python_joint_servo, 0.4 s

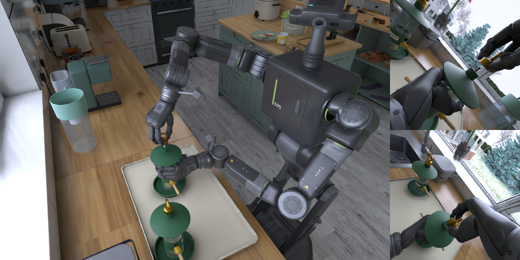R joints 111 41 -102 103 -100 60 -134, 517 -117 252, 0 0 -100, 93 37 0, 19, tips 15 29 124, 24 62 125, 7 63 125, -10 43 55, -22 41 51. L joints 39 6 -70 91 -42 -56 165, 531 -138 138, 59 -80 -7, -81 -59 0, 37, tips 15 -19 124, 21 -74 125, 4 -69 125, -13 -70 122, -27 -85 109. Torso joints 390. Base. Camera 757 575 860, -36 -69 -62, -87 49 -3
right.servo_j([1.944, 0.709, -1.781, 1.793, -1.740, 1.056, -2.340])
right.gripper.move(0.019)
right.move_thumb(0.015, 0.029, 0.124)
right.move_index(0.024, 0.062, 0.125)
right.move_middle(0.007, 0.063, 0.125)
right.move_ring(-0.010, 0.043, 0.055)
right.move_little(-0.022, 0.041, 0.051)
left.servo_j([0.677, 0.108, -1.219, 1.591, -0.724, -0.969, 2.880])
left.gripper.move(0.037)
left.move_thumb(0.015, -0.019, 0.124)
left.move_index(0.021, -0.074, 0.125)
left.move_middle(0.004, -0.069, 0.125)
left.move_ring(-0.013, -0.070, 0.122)
left.move_little(-0.027, -0.085, 0.109)
torso.move(0.390)
base.move(0.000, 0.000, 0.000)

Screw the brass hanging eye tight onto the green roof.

right.gripper.move(0.004)
right.move_thumb(0.016, 0.042, 0.120)
right.move_index(0.023, 0.057, 0.123)
right.move_middle(0.006, 0.056, 0.122)
right.move_ring(-0.010, 0.043, 0.056)
right.move_little(-0.021, 0.041, 0.051)
left.gripper.move(0.034)
left.move_thumb(0.015, -0.018, 0.124)
left.move_index(0.022, -0.074, 0.125)
left.move_middle(0.004, -0.060, 0.126)
left.move_ring(-0.013, -0.072, 0.122)
